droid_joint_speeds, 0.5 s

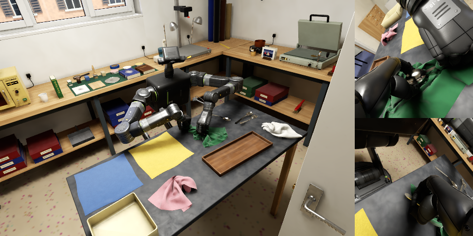R joints 82 51 -66 126 112 -77 -41, 326 -106 10, 0 0 -100, -40 92 0, 0, tips 17 39 107, 20 49 107, 7 45 63, -11 43 56, -22 42 51. L joints 101 26 -84 108 82 -60 18, 451 -51 26, 0 0 -100, -39 92 0, 13, tips 15 -36 123, 24 -67 125, 6 -62 125, -10 -41 59, -21 -40 53. Torso joints 177. Base. Camera 1252 -754 823, -70 46 -54, 59 80 -8

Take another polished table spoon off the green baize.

[0.00, 0.00, 0.00, 0.00, 0.00, 0.00, 0.00, 1.00, -0.002, -0.022, 0.017, -0.003, 0.018, 0.015, 0.000, -0.002, 0.008, 0.000, -0.003, 0.006, 0.001, -0.002, 0.006, 0.01, 0.00, 0.00, 0.00, 0.00, -0.01, 0.01, 0.73, 0.000, 0.019, 0.004, 0.000, -0.002, 0.002, 0.000, -0.009, 0.002, 0.000, 0.002, 0.013, -0.001, 0.002, 0.012, 0.000, 0.000, 0.000, 0.000]
